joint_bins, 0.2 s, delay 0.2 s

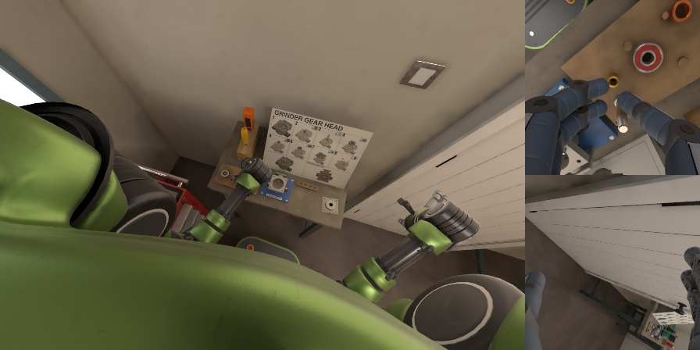R joints 31 -10 130 0 -110 0, 435 -432 242, 66 -39 -64, 55 -33 77, 126, tips 0 -75 146, 12 74 147, -12 74 147. L joints -17 -14 107 -37 -78 -111, 406 191 65, 0 0 -100, 65 76 0, 8, tips 0 13 145, 12 -12 147, -12 -12 147. Torso joints 755. Base. Head 20 66. Camera 87 20 918, 38 14 -91, 34 -94 0

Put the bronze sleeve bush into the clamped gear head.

128 128 128 128 128 128 255 128 128 128 128 128 128 128 128 128 128 128 125 128 130 129 16 128 128 128 128 128 128 128 128 128 128 128 128 128 128 128
